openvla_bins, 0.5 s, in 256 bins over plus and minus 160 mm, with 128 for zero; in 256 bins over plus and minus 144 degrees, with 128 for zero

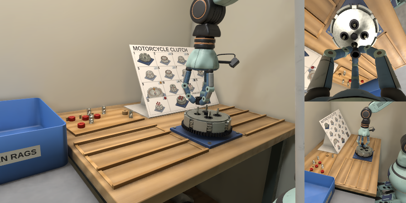R 143 -7 663, -4 97 24, -62 16 -77, 17, tips 0 -16 146, 15 8 146, -14 8 146. Base. Camera 258, 4 -97 -24

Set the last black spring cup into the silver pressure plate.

128 131 131 128 128 128 3 128 128 128 128 128 129 128 128 128 128 128 128
